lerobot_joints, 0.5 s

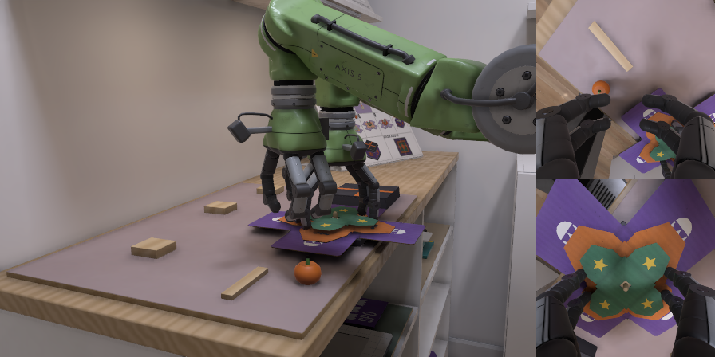R joints -26 -32 61 86 115 152 97, 369 -65 903, 2 -2 -100, 72 70 0, 108, tips 18 -62 147, 18 62 147, -18 61 146, -18 -61 146. L joints -16 -48 86 77 118 151 -90, 368 116 945, 0 0 -100, 73 -69 0, 38, tips 19 27 130, 18 -27 131, -18 -27 131, -18 27 130. Torso joints 744. Base. Camera 106 732 1124, 43 -88 -18, -90 -44 -2
{"right_j1.pos": -25.5, "right_j2.pos": -32.4, "right_j3.pos": 61.5, "right_j4.pos": 85.9, "right_j5.pos": 115.2, "right_j6.pos": 152.0, "right_j7.pos": 97.2, "right_grip.pos": 86, "right_thumb_x.pos": 18.5, "right_thumb_y.pos": -62.4, "right_thumb_z.pos": 146.7, "right_index_x.pos": 18.4, "right_index_y.pos": 61.5, "right_index_z.pos": 146.8, "right_middle_x.pos": -18.4, "right_middle_y.pos": 60.5, "right_middle_z.pos": 146.3, "right_ring_x.pos": -18.4, "right_ring_y.pos": -60.6, "right_ring_z.pos": 146.2, "left_j1.pos": -16.0, "left_j2.pos": -48.4, "left_j3.pos": 85.7, "left_j4.pos": 76.5, "left_j5.pos": 117.6, "left_j6.pos": 150.7, "left_j7.pos": -89.8, "left_grip.pos": 30, "left_thumb_x.pos": 18.7, "left_thumb_y.pos": 27.4, "left_thumb_z.pos": 130.5, "left_index_x.pos": 18.4, "left_index_y.pos": -26.8, "left_index_z.pos": 130.7, "left_middle_x.pos": -18.4, "left_middle_y.pos": -27.4, "left_middle_z.pos": 131.0, "left_ring_x.pos": -18.4, "left_ring_y.pos": 27.2, "left_ring_z.pos": 130.3, "t1.pos": 743.6, "forward.pos": 0.0, "left.pos": 0.0, "turn_left.pos": 0.0}

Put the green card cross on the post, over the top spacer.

{"right_j1.pos": -24.3, "right_j2.pos": -32.1, "right_j3.pos": 61.9, "right_j4.pos": 84.6, "right_j5.pos": 116.5, "right_j6.pos": 152.7, "right_j7.pos": 96.0, "right_grip.pos": 84, "right_thumb_x.pos": 18.3, "right_thumb_y.pos": -60.9, "right_thumb_z.pos": 147.0, "right_index_x.pos": 18.4, "right_index_y.pos": 59.2, "right_index_z.pos": 147.6, "right_middle_x.pos": -18.4, "right_middle_y.pos": 56.7, "right_middle_z.pos": 147.3, "right_ring_x.pos": -18.4, "right_ring_y.pos": -56.7, "right_ring_z.pos": 147.4, "left_j1.pos": -16.0, "left_j2.pos": -48.4, "left_j3.pos": 85.7, "left_j4.pos": 76.5, "left_j5.pos": 117.6, "left_j6.pos": 150.7, "left_j7.pos": -89.8, "left_grip.pos": 30, "left_thumb_x.pos": 18.7, "left_thumb_y.pos": 27.0, "left_thumb_z.pos": 130.5, "left_index_x.pos": 18.4, "left_index_y.pos": -26.6, "left_index_z.pos": 130.5, "left_middle_x.pos": -18.4, "left_middle_y.pos": -26.9, "left_middle_z.pos": 130.8, "left_ring_x.pos": -18.4, "left_ring_y.pos": 27.8, "left_ring_z.pos": 131.1, "t1.pos": 743.8, "forward.pos": 0.1, "left.pos": -0.1, "turn_left.pos": 0.0}
